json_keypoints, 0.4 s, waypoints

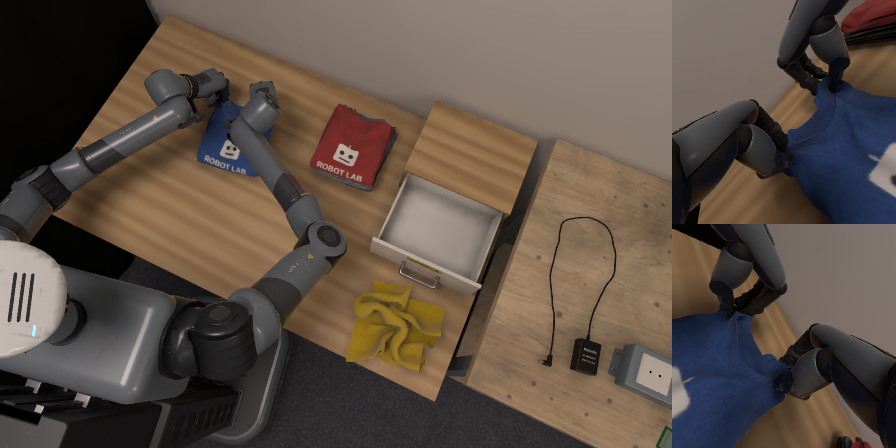R 694 -47 69, 9 0 -100, 91 40 8, 3, tips 16 33 124, 24 52 125, 6 52 125, -13 48 121. L 695 73 67, 9 0 -100, -89 44 -8, 0, tips 16 -32 123, 24 -49 124, 6 -48 125, -13 -47 121. Base. Camera 78 -409 1196, 29 8 -95, 25 -97 0
{"right": {"points": [683.2, -46.4, 188.5, 684.0, -51.1, 68.1, 704.7, -42.1, 70.0], "thumb": [16.2, 33.1, 124.0], "index": [23.9, 52.3, 125.5], "middle": [5.6, 52.2, 125.4], "ring": [-12.6, 47.9, 121.5]}, "left": {"points": [683.8, 73.2, 187.0, 685.6, 77.6, 66.7, 703.5, 68.7, 68.3], "thumb": [16.1, -32.4, 123.0], "index": [23.6, -48.5, 124.3], "middle": [5.6, -47.8, 124.7], "ring": [-12.6, -47.3, 121.2]}, "base": [0.0, 0.0, 0.000]}

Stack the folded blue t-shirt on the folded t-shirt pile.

{"right": {"points": [623.3, -76.5, 326.8, 668.8, -79.2, 215.3, 684.7, -69.3, 223.4], "thumb": [20.2, 65.4, 110.3], "index": [21.8, 32.4, 115.9], "middle": [5.6, 41.6, 119.9], "ring": [-12.2, 47.8, 121.4]}, "left": {"points": [612.5, 43.9, 326.7, 656.8, 49.4, 214.8, 673.6, 42.3, 222.9], "thumb": [20.0, -59.9, 111.9], "index": [22.5, -32.3, 116.7], "middle": [5.6, -39.5, 119.7], "ring": [-13.0, -47.2, 121.2]}}
